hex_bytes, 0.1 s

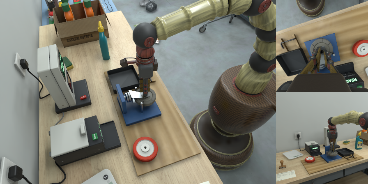R 9 634 541, -1 100 0, 8 0 -100, 12. Camera 754, -3 77 64, 100 3 0

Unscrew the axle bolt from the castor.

8007FC7FB7FB7FD988D12
